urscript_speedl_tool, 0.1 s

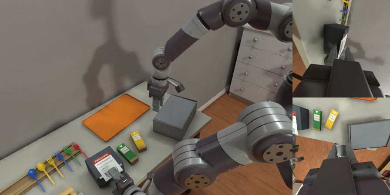R 21 572 680, -7 100 3, 42 0 91, 30. L -159 716 455, -59 26 76, -17 -96 20, 28. Base. Camera 796, -3 61 79, 100 5 0

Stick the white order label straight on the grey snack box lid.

speedl(in_tool([0.000, 0.000, 0.000, 0.00, 0.00, 0.00]), a=5) # right
rq_move(174) # right
speedl(in_tool([-0.004, -0.003, -0.001, -0.04, 0.00, 0.02]), a=5) # left
rq_move(179) # left
set_base([0.000, 0.000, 0.00])
